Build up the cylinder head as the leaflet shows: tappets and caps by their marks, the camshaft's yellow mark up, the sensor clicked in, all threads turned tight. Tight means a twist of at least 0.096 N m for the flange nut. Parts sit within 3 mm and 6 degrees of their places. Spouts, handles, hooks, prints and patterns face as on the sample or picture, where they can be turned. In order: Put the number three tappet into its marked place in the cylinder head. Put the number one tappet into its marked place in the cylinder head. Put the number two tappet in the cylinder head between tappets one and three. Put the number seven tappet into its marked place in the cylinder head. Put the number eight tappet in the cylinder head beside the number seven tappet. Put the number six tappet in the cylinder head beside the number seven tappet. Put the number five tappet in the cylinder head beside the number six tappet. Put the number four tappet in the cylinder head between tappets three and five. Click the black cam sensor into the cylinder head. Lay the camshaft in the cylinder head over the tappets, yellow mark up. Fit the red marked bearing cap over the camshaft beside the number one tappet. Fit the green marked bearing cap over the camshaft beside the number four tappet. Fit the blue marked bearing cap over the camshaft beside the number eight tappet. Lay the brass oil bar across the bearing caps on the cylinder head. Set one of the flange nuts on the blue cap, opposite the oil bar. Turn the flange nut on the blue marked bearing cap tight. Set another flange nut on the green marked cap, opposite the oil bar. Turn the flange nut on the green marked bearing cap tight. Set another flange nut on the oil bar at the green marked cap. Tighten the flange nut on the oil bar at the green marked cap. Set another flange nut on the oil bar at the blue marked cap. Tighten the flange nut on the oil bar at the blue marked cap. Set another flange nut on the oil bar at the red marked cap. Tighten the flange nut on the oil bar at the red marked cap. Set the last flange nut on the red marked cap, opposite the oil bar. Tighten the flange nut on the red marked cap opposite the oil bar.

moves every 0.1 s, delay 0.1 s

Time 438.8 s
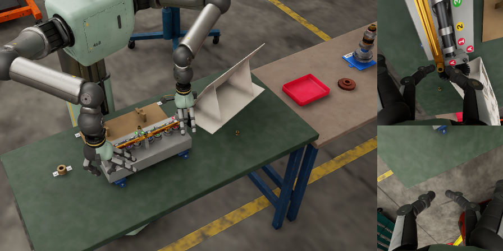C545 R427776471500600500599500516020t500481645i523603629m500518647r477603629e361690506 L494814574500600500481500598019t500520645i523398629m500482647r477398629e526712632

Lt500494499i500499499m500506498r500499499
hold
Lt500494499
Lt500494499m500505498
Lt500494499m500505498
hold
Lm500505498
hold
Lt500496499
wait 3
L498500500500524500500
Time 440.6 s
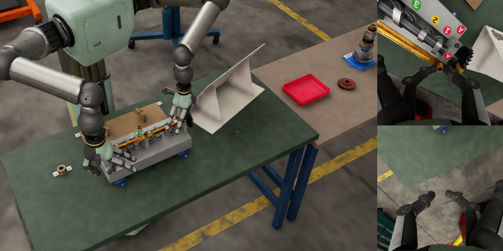C545 R427776471500600500599500516020t500481645i523603629m500518647r477603629e361690506 L494814574500600500557500582010t500514645i523397628m500486645r477397628e525708631

L498500500500558500500
L499499500500558500500e494490495
L499499500500557499500
L498499500500558499500
L498499500500557500500e493490494
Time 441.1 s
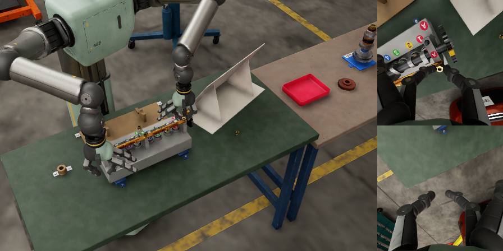C545 R427776471500600500599500516020t500481645i523603629m500518647r477603629e361690506 L494814574501600500599499487010t500514645i523397628m500486645r477397628e522701629

L498500500500558500500
L498499500500558499500e498499497
L498499501500557499500
L499500501500557500500e501503499
L499499500500558500500
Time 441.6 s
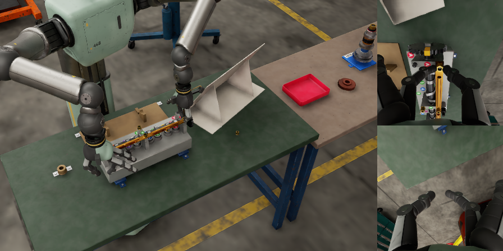C545 R427776471500600500599500516020t500481645i523603629m500518647r477603629e361690506 L494814574501600500535500406010t500514645i523397628m500486645r477397628e519697628

L498500500500558500500e500502499
L498499501500558499500e501504500
L499499501500558499500e502504500
L499500500500558500500e501503499
L499500500500557500500
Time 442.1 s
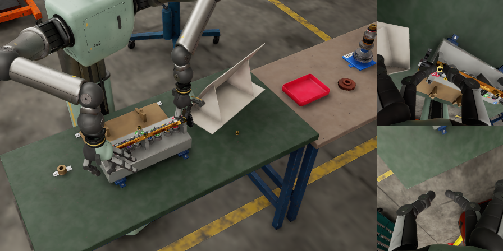C545 R427775471500600500599500516020t500481645i523603629m500518647r477603629e361690506 L494814574500600500432500426010t500514645i523397628m500486645r477397628e520697628

L499499501499557499500e501503500
L499499500499558499500
L499500500500554500500
L499499500500534500500
hold
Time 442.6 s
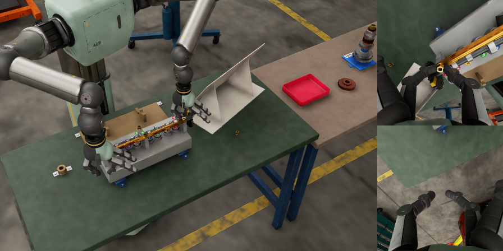C545 R428776471500600500599500516020t500481645i523603629m500518647r477603629e361690506 L494814574500600500403500523010t500515645i523397628m500487645r477397628e519695627

hold
L499499500500500500500
hold
hold
L499499500500499499500t500496499m500504499
L499499500500497499500t500499500m500501500
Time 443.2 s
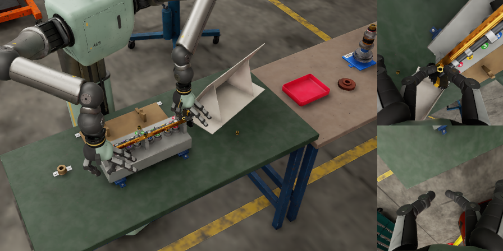C545 R427776471500600500599500516020t500481645i523603629m500518647r477603629e361690506 L494814574500600500406500533010t500515646i523397628m500487645r477397628e518694627

L499499500500495500500t500501500m500499500
L498500500500489500500
L498500500500470500500m500499500
L498500500500452500500t500501499m500498500
L498499500500445500500t500502500m500498500
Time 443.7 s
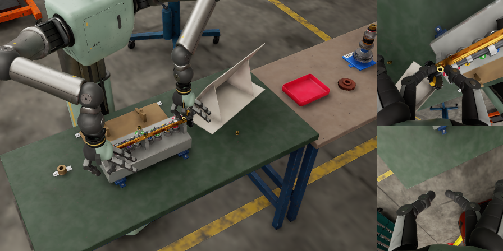C545 R428776471500600500599500516020t500481645i523603629m500518647r477603629e361690506 L494814574500600500400500499013t500517646i523397628m500486645r477397628e519696627

L498499501500443500500m500498500
L498500501500442501500t500501500e505513503
L499500500500442501500t500502499
L498500500501442500500i500501501m500499501r500501501
L498500500501442500500
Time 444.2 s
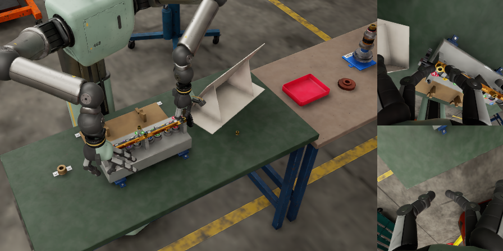C545 R427776471500600500599500516020t500481645i523603629m500518647r477603629e361690506 L494814574500600500454500411017t500519645i523397628m500483645r477397628e523703630

L498500500500442500500e504513502
L499500501500442500500
L498500501500443500500
L498499500500442500500
L498499500501441500500e502511500
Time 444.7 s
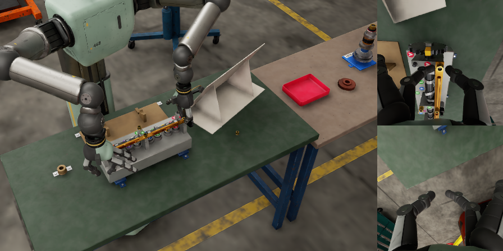C545 R427776471500600500599500516020t500481645i523603629m500518647r477603629e361690506 L494814574500600500557500418019t500520645i523397629m500483646r477397629e525710632

L498500500501442500500
L498500500500442500500e499500498
L499500500500442500500
L498499500500442500500e500504499
L498500501500441500500e499499498
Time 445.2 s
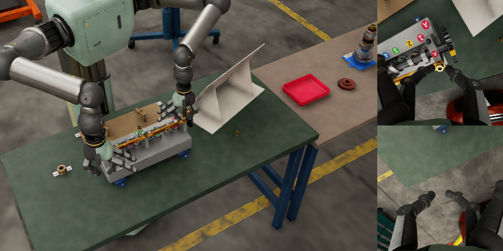C545 R427776471500600500599500516020t500481645i523603629m500518647r477603629e361690506 L494814574500600500599500514020t500520645i523398629m500483646r477398629e526713632

L498499501500442500500e500499500
L498499500500442500500e500504499
L498500500500441501500e500500500
L499500500500442500500
L499500501500443500500e500501500
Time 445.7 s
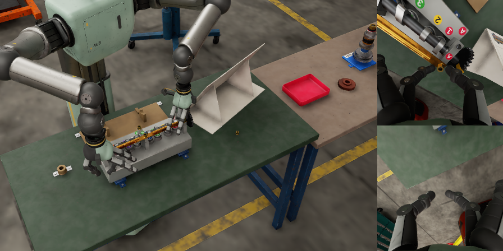C545 R427776471500600500599500516020t500481645i523603629m500518647r477603629e361690506 L494814574500600500532500595020t500520645i523398629m500483646r477398629e526712632

L498499500500446500500e500497500
L498499500500466500500
L498499500500488500500
L498499500500498500500
hold
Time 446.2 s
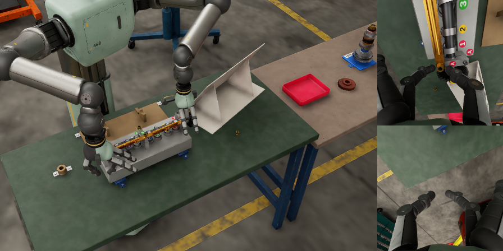C545 R427776471500600500599500516020t500481645i523603629m500518647r477603629e361690506 L494814574500600500471500596020t500520645i523398629m500483646r477398629e526712632

hold
Lt500497501i500499499m500502500r500499499
Lt500494499m500505498
Lt500494499m500505498
Lt500493498m500505498
Lt500494499m500504499
Lt500494499
L499500500m500504499
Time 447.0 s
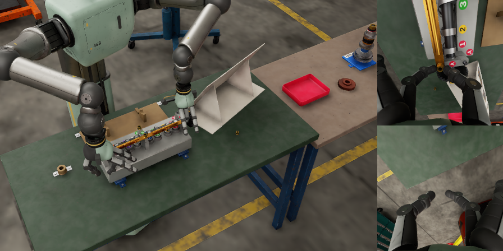C545 R427776471500600500599500516020t500481645i523603629m500518647r477603629e361690506 L494814574500600500471500596010t500514645i523397628m500486645r477397628e526712632

hold
hold
L499500500500523500500e498496497
L499500500500546500500
L498500500500554499500
L498500500500554499500e497490497
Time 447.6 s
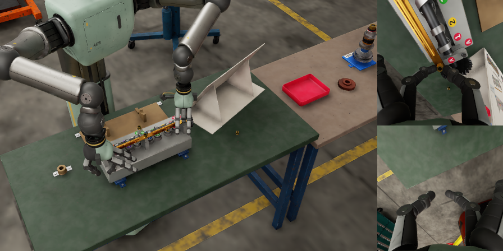C545 R427776471500600500599500516020t500481645i523603629m500518647r477603629e361690506 L494814574500600500514500599010t500514645i523397628m500486645r477397628e526710632

L499500499500554500500
L498500499500555500500e496490496
L498500500500554500500
L498500500500555500500
L498500500500555500500e494489495
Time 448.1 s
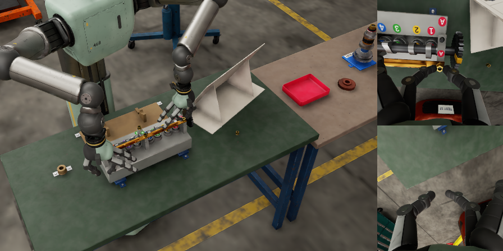C545 R428775471500600500599500516020t500481645i523603629m500518647r477603629e361690506 L494814574500600500592500539010t500514645i523397628m500486645r477397628e523704630

L498499500500554499500
L498499500500554499500
L498500500500554500500e495491495
L498500500500553500500
L498499500500554500500e499500498
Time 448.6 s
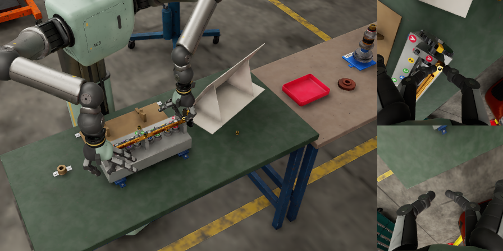C545 R428775471500600500599500516020t500481645i523603629m500518647r477603629e361690506 L494814574500600500581500441010t500514645i523397628m500486645r477397628e520698628

L498500501500554500500
L499500501500554500500e502505501
L498499501500554499500
L498500501499555499500e501502500
L499500501500555500500e502504500
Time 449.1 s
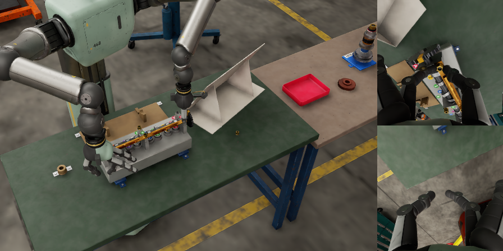C545 R427776471500600500599500516020t500481645i523603629m500518647r477603629e361690506 L494814574501600500491500400010t500514645i523397628m500486645r477397628e519697628

L499499500500554500500
L499499500500554499500e500502499
L499499501500554499500
L499500501500554500500e501502500
L499500500500555500500e501503499
